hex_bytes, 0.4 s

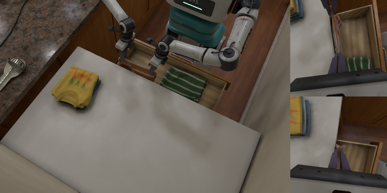R -132 1264 865, -16 99 -6, 48 13 87, 10. L 30 1266 776, -25 97 0, 48 13 87, 4. Base. Camera 2121, 0 90 44, 100 0 0

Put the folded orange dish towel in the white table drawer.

7F091D8C57C28007FAF507D79218BC7BF8047F2F35800800800
